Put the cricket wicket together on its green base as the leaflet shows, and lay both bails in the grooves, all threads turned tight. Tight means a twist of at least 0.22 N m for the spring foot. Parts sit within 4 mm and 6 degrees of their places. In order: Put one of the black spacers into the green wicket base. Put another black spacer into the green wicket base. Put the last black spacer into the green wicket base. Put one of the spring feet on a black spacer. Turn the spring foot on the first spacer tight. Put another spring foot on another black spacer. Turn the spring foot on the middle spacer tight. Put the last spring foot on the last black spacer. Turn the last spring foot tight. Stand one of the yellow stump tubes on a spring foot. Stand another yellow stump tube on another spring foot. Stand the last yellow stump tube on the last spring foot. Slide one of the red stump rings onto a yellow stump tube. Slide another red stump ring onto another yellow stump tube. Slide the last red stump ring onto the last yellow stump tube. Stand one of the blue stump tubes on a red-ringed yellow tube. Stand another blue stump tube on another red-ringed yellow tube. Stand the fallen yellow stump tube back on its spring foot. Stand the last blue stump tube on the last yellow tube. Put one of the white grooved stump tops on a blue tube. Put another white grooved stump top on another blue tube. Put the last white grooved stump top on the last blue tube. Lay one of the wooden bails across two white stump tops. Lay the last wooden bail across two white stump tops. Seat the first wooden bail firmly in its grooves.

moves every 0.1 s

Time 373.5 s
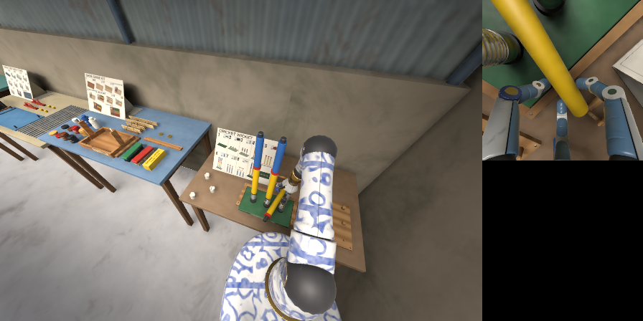C548 R568721376486599507510494599041t500469647i528516647m480510648e562587336

Rm508497499
Ri498499499m508497499
Rm508497498
Rm508496498
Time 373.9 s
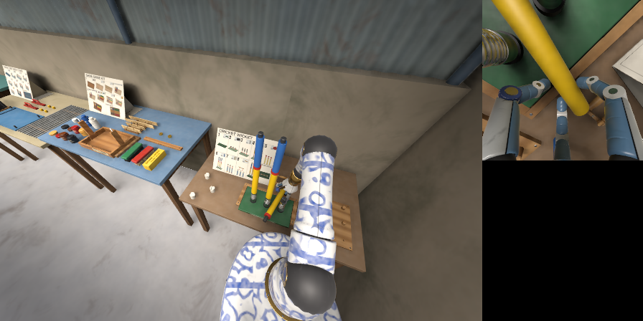C548 R568721376486599507510494599039t500469647i530516647m484508648e562587336

Rt500504499i493497498m508497496
Rt500513495i481491493m518491489
Rt500521492i471485487m527487482
Rt500520491i469485484m529487480
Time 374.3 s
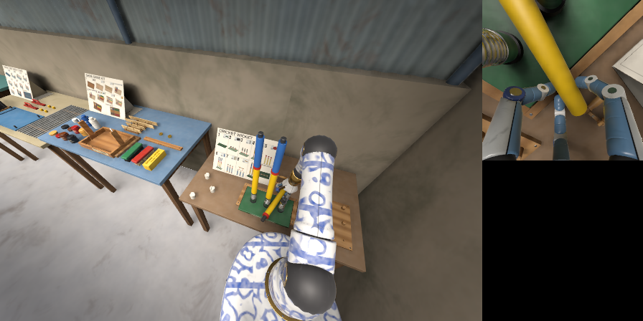C548 R568721376486599507510494599025t500482643i530513647m490499643e562587336

Rt500514494i467485483
Rt500510496m522499488
Ri468483484m520502491
Rm520503491
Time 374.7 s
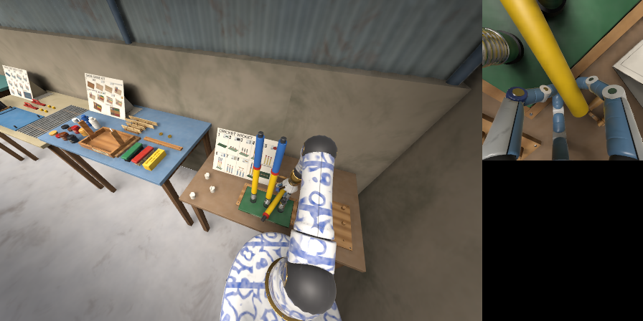C548 R568721376486599507509494599022t500484642i529515647m493495642e562587336

Rm521503490
Ri468482483m521504489
hold
Ri468481482m522505489
hold
Rt500508496m522506490e497500501
R500499500499501501500
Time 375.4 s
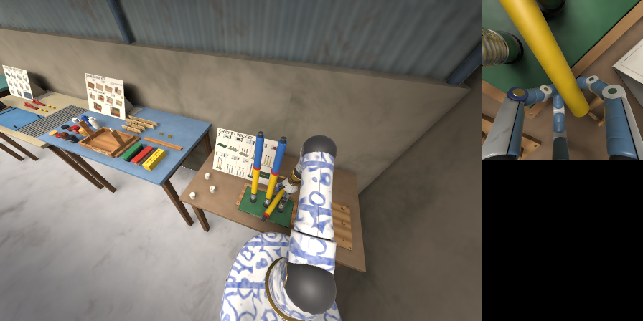C548 R568721376486599507509494599022t500485642i530515647m493496642e561587337

R501498500497501502500t501507496i468480482m522507490
R502497500496500504500m522508490
R502496500494500505500
R502495500493500505500t501507497m522509491
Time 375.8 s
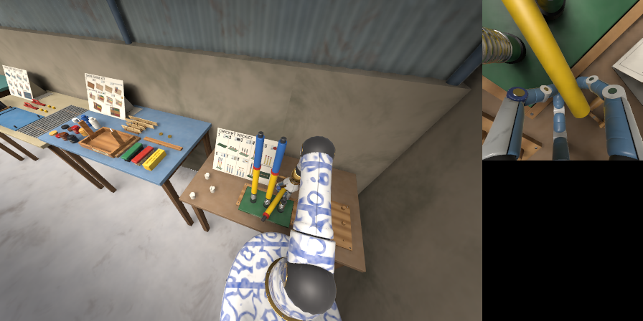C548 R568720376481598502510500599022t500484642i530515647m493496642e561589337

R502494500493500505500i468479481m522510491
R502495500494500505500t501506497m522511491
R502496500495500504500t501506497
R501497500496500503500t500509494i467484483m521495485
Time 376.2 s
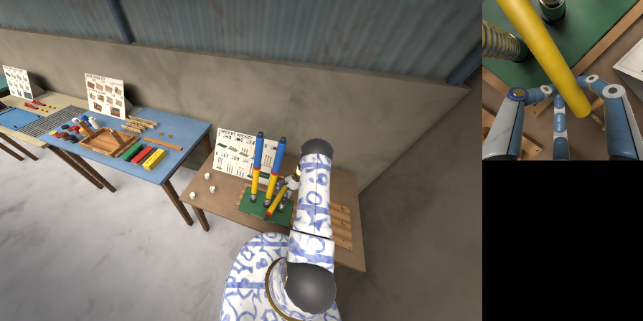C548 R569718376475597493510510599022t500485642i531514647m494498642e562591338

hold
Rt500509495m520495486
Rm520498488
Ri469482484
hold
